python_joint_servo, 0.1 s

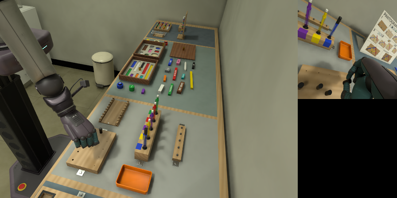R joints 39 52 13 118 8 -27 -20, 473 -186 87, 1 0 -100, 92 -39 1, 2, tips 18 34 106, 18 57 108, 7 44 68, -10 42 60, -22 41 55. Torso joints 824. Base. Camera 752 -544 649, -16 75 -64, 97 25 5
arm.servo_j([0.687, 0.915, 0.232, 2.060, 0.133, -0.471, -0.341])
arm.gripper.move(0.002)
arm.move_thumb(0.018, 0.034, 0.106)
arm.move_index(0.018, 0.057, 0.108)
arm.move_middle(0.007, 0.044, 0.068)
arm.move_ring(-0.010, 0.042, 0.060)
arm.move_little(-0.022, 0.041, 0.055)
torso.move(0.824)
base.move(0.000, 0.000, 0.000)

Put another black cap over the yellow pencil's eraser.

arm.servo_j([0.457, 0.778, 0.121, 2.034, 0.407, -0.353, -0.353])
arm.gripper.move(0.000)
arm.move_thumb(0.018, 0.035, 0.105)
arm.move_index(0.018, 0.053, 0.107)
arm.move_middle(0.007, 0.044, 0.067)
arm.move_ring(-0.011, 0.042, 0.060)
arm.move_little(-0.021, 0.041, 0.054)
